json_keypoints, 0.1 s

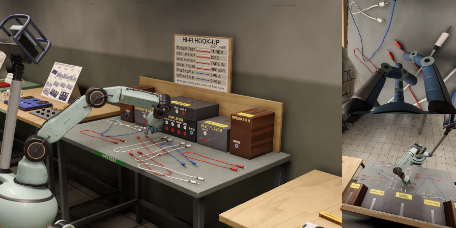R 596 -111 54, 14 65 -74, -15 -73 -67, 28, tips 0 29 102, 16 10 146, -17 10 146. Base. Camera -935 -1950 745, 66 71 -24, 73 -68 0
{"arm": {"points": [579.0, -189.6, 143.5, 599.3, -93.5, 70.5, 591.9, -128.8, 38.1], "thumb": [0.0, 28.5, 102.1], "index": [16.4, 9.6, 146.4], "middle": [-16.6, 9.6, 146.4]}, "base": [0.0, 0.0, 0.000]}

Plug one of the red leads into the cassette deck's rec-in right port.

{"arm": {"points": [572.8, -193.1, 139.1, 606.8, -97.3, 70.8, 595.5, -130.1, 36.5], "thumb": [0.0, 28.3, 101.4], "index": [17.1, 9.6, 146.6], "middle": [-16.9, 9.4, 146.2]}}
